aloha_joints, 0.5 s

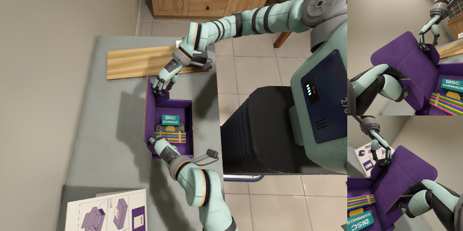R joints 32 39 -23 119 67 -73 40, 484 -96 994, 17 33 -93, 79 52 33, 7, tips 12 34 101, 17 50 103, 3 57 104. L joints 43 52 -41 121 60 -59 54, 481 85 995, 17 -32 -93, -79 51 -33, 0, tips 12 -38 99, 17 -48 102, 3 -55 103. Torso joints 285. Base. Camera 445 182 1533, 1 -33 -94, -100 -3 0
[0.749, 0.915, -0.717, 2.105, 1.041, -1.026, 0.945, 0.01, 0.012, -0.038, 0.099, 0.017, -0.048, 0.102, 0.003, -0.055, 0.103, 0.555, 0.674, -0.405, 2.081, 1.165, -1.272, 0.690, 0.08, 0.012, 0.034, 0.101, 0.017, 0.050, 0.103, 0.003, 0.057, 0.104, 0.285, 0.000, 0.000, 0.000]

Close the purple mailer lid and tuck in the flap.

[0.790, 0.953, -0.754, 2.093, 1.093, -0.981, 0.852, 0.63, 0.015, -0.001, 0.104, 0.018, -0.065, 0.105, 0.003, -0.065, 0.105, 0.580, 0.715, -0.429, 2.069, 1.212, -1.237, 0.610, 0.61, 0.014, 0.002, 0.105, 0.017, 0.065, 0.106, 0.003, 0.065, 0.106, 0.286, 0.000, 0.000, 0.000]
